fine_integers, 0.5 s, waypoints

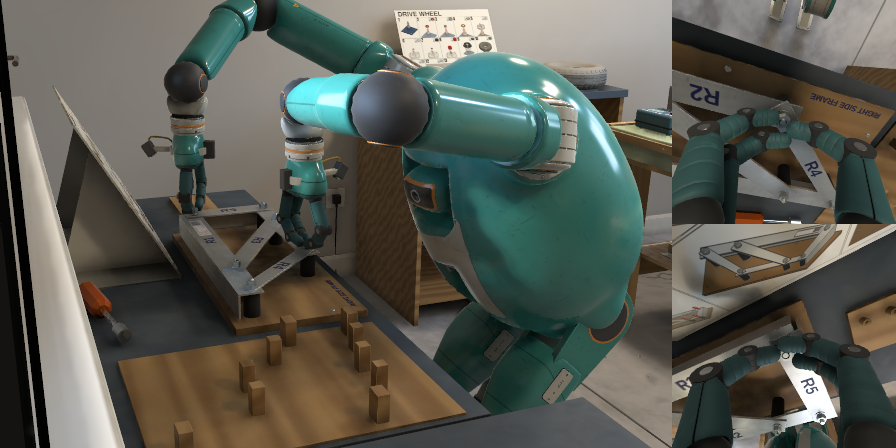R 518 -204 58, 0 0 -100, -38 -93 0, 4, tips 0 -12 129, 12 3 127, -12 16 131. L 390 46 58, 0 0 -100, -23 97 0, 0, tips 0 11 130, 12 -13 132, -12 0 127. Base. Camera 830 1262 504, -36 -88 -30, -93 37 1
51848,-20353,5816,30821,-6073,36,410,0,-1209,12899,1152,270,12682,-1151,1551,13098,39050,4592,5759,3659,-31181,29,18,0,1113,12961,1152,-1276,13197,-1152,46,12721,0,0,0

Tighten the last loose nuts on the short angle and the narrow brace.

51908,-20330,5805,30836,-6012,42,1625,0,-1809,12999,1152,1499,12983,-1151,1635,13095,39110,4674,5659,3679,-31164,-24,1719,0,1696,12959,1152,-1911,13109,-1152,-1456,13008,-3,10,0
